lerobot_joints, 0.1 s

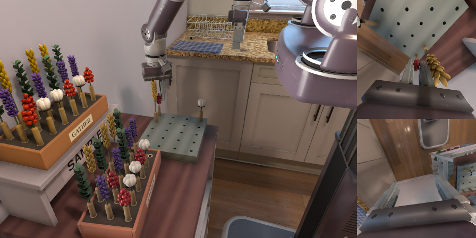R joints 26 2 37 123 0 18 -27, 285 -301 247, 0 0 -100, 0 100 0, 94. L joints -24 60 21 60 0 39 -33, 512 -17 112, -1 0 -100, 84 55 -1, 18. Torso joints 914. Base. Camera 196 694 511, 27 -80 -54, -95 -32 -1
{"right_j1.pos": 26.5, "right_j2.pos": 1.9, "right_j3.pos": 36.8, "right_j4.pos": 123.0, "right_j5.pos": 0.1, "right_j6.pos": 18.3, "right_j7.pos": -26.6, "right_grip.pos": 100, "left_j1.pos": -24.3, "left_j2.pos": 60.5, "left_j3.pos": 20.6, "left_j4.pos": 60.1, "left_j5.pos": 0.4, "left_j6.pos": 39.4, "left_j7.pos": -33.0, "left_grip.pos": 19, "t1.pos": 913.6, "forward.pos": 0.0, "left.pos": 0.0, "turn_left.pos": 0.0}

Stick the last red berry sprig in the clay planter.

{"right_j1.pos": 26.5, "right_j2.pos": 1.9, "right_j3.pos": 36.8, "right_j4.pos": 123.1, "right_j5.pos": 0.1, "right_j6.pos": 18.3, "right_j7.pos": -26.6, "right_grip.pos": 100, "left_j1.pos": -24.3, "left_j2.pos": 58.6, "left_j3.pos": 20.6, "left_j4.pos": 61.2, "left_j5.pos": 0.2, "left_j6.pos": 40.0, "left_j7.pos": -32.8, "left_grip.pos": 17, "t1.pos": 913.6, "forward.pos": -0.2, "left.pos": 0.2, "turn_left.pos": 0.0}
